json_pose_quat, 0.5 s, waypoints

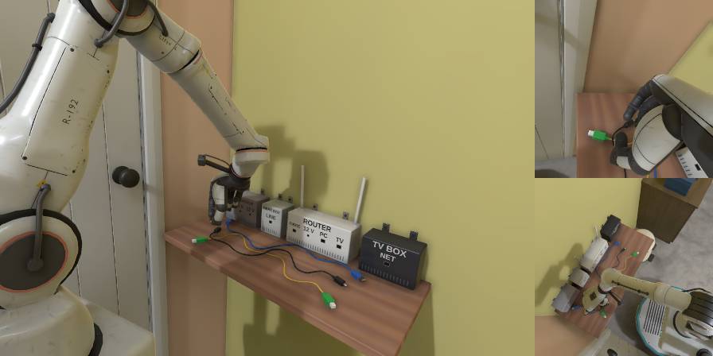R 576 70 884, -12 20 -97, 73 68 4, 14, tips 24 42 155, 24 92 157, 9 62 106, -14 57 94, -30 56 85. Base. Camera -111 -432 1228, 88 41 -23, 44 -90 5
{"arm": {"position": [0.576, 0.070, 0.884], "rotation": [0.097, -0.396, -0.911, -0.066], "gripper": 0.014, "thumb": [0.024, 0.042, 0.155], "index": [0.024, 0.092, 0.157], "middle": [0.009, 0.062, 0.106], "ring": [-0.014, 0.057, 0.094], "little": [-0.030, 0.056, 0.085]}, "base": [0.000, 0.000, 0.000]}

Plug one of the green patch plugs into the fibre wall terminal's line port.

{"arm": {"position": [0.576, 0.073, 0.868], "rotation": [0.181, -0.323, -0.927, -0.064], "middle": [0.009, 0.062, 0.105], "little": [-0.030, 0.056, 0.084]}}
